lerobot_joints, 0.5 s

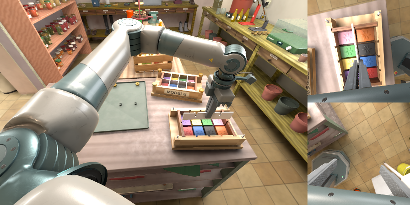R joints 101 73 -88 130 -80 97 -123, 432 -380 1031, 0 0 -100, 0 -100 0, 128. L joints 97 25 -97 104 -85 85 25, 572 65 969, 0 0 -100, -81 -58 0, 3. Torso joints 697. Base. Head 34 45. Camera 123 44 1425, 58 40 -71, 56 -83 0
{"right_j1.pos": 101.2, "right_j2.pos": 73.5, "right_j3.pos": -88.5, "right_j4.pos": 130.0, "right_j5.pos": -79.7, "right_j6.pos": 97.3, "right_j7.pos": -122.7, "right_grip.pos": 100, "left_j1.pos": 96.9, "left_j2.pos": 24.8, "left_j3.pos": -96.7, "left_j4.pos": 104.2, "left_j5.pos": -85.2, "left_j6.pos": 84.9, "left_j7.pos": 24.6, "left_grip.pos": 3, "t1.pos": 697.4, "forward.pos": 0.0, "left.pos": 0.0, "turn_left.pos": 0.0, "pan.pos": 34.3, "tilt.pos": 44.7}

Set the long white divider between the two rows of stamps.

{"right_j1.pos": 101.2, "right_j2.pos": 73.5, "right_j3.pos": -88.5, "right_j4.pos": 130.0, "right_j5.pos": -79.7, "right_j6.pos": 97.2, "right_j7.pos": -122.8, "right_grip.pos": 100, "left_j1.pos": 96.6, "left_j2.pos": 24.4, "left_j3.pos": -96.8, "left_j4.pos": 103.7, "left_j5.pos": -85.4, "left_j6.pos": 84.8, "left_j7.pos": 23.6, "left_grip.pos": 0, "t1.pos": 697.4, "forward.pos": -0.2, "left.pos": 0.1, "turn_left.pos": 0.0, "pan.pos": 34.3, "tilt.pos": 44.7}
